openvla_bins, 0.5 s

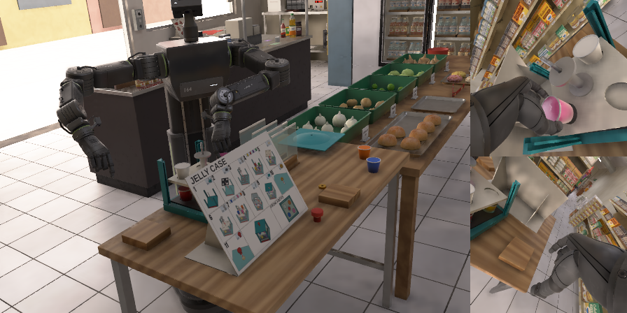R -403 47 1413, 8 92 37, 75 19 -63, 47, tips 13 -2 104, 13 80 105, 5 36 62, -8 34 55, -18 33 50. L -42 -3 1588, 25 91 32, 27 -38 88, 30, tips 12 -10 104, 13 -67 105, 5 -38 53, -9 -36 47, -18 -35 43. Base. Camera 763, -8 -93 -37

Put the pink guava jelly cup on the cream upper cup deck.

128 128 128 128 128 128 148 128 128 128 128 128 128 128 128 128 128 128 128 128 128 128 129 136 131 128 128 128 46 128 128 128 128 128 128 128 128 128 128 128 128 128 128 128 128 128 128
